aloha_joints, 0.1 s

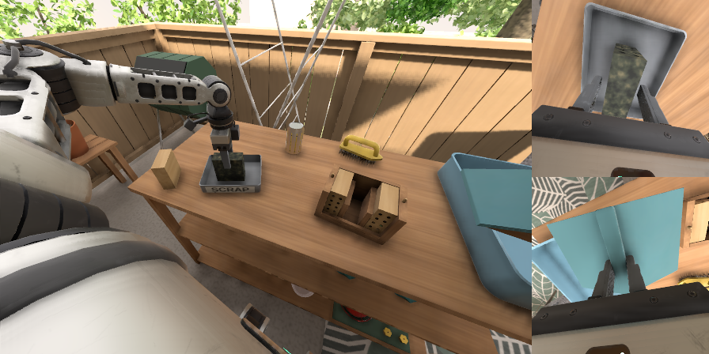R joints 127 42 -122 81 -63 89 -153, 500 -279 270, 0 0 -100, -5 100 0, 20. L joints 110 70 -123 99 94 -75 -30, 424 390 94, 0 0 -100, 84 55 0, 58. Torso joints 390. Base. Head 33 45. Camera 109 43 465, 59 38 -71, 54 -84 0
[1.922, 1.221, -2.143, 1.729, 1.649, -1.314, -0.529, 0.52, 2.211, 0.739, -2.130, 1.405, -1.104, 1.556, -2.664, 0.18, 0.390, 0.000, 0.000, 0.000, 0.568, 0.794]

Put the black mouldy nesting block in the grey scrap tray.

[1.968, 1.237, -2.110, 1.739, 1.667, -1.388, -0.534, 0.52, 2.214, 0.739, -2.129, 1.406, -1.103, 1.559, -2.664, 0.00, 0.390, 0.000, 0.000, 0.000, 0.566, 0.792]
